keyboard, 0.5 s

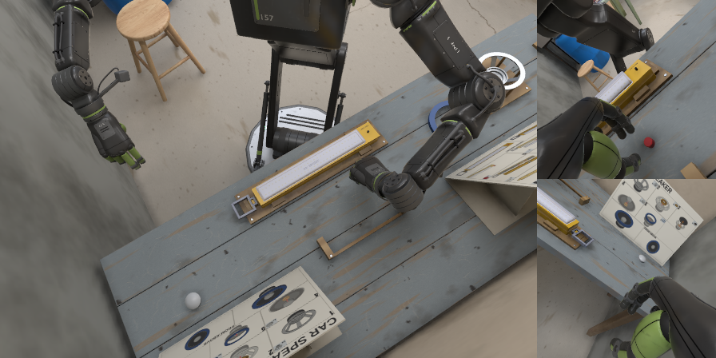R -424 795 403, 1 100 0, 50 0 -87, 42, tips 15 18 124, 23 75 125, 6 75 125, -10 41 66, -21 39 60. L 198 900 344, 0 100 0, 38 0 -93, 28, tips 15 -26 124, 24 -68 126, 6 -68 125, -10 -40 66, -22 -39 60. Base. Camera 951, -8 93 37, 100 8 0

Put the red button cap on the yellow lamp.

L> d16 f21 w10
